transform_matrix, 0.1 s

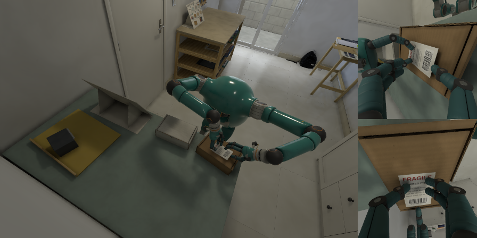R 447 120 942, -4 33 -94, -99 9 8, 30, tips 0 -23 145, 12 24 147, -12 23 146. L 459 201 975, -8 -73 -68, -2 68 -73, 56, tips 0 37 146, 12 -36 147, -12 -36 147. Base. Camera 1058 184 1794, -57 -33 -75, -56 82 7
right matrix: -0.106 -0.993 -0.043 0.447 -0.939 0.086 0.333 0.120 -0.327 0.076 -0.942 0.942; gripper: 0.030; thumb: 0.000 -0.023 0.145; index: 0.012 0.024 0.147; middle: -0.012 0.023 0.146
left matrix: -0.997 -0.017 -0.077 0.459 0.045 0.680 -0.732 0.201 0.065 -0.733 -0.677 0.975; gripper: 0.056; thumb: 0.000 0.037 0.146; index: 0.012 -0.036 0.147; middle: -0.012 -0.036 0.147
base: 0.000 0.000 0.000

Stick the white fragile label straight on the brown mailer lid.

right matrix: -0.111 -0.992 -0.056 0.446 -0.941 0.087 0.327 0.119 -0.320 0.088 -0.943 0.936; gripper: 0.036; thumb: 0.000 -0.029 0.147; index: 0.012 0.023 0.146; middle: -0.012 0.024 0.147
left matrix: -0.997 -0.018 -0.079 0.460 0.046 0.681 -0.731 0.213 0.067 -0.732 -0.677 0.974; thumb: 0.000 0.037 0.145
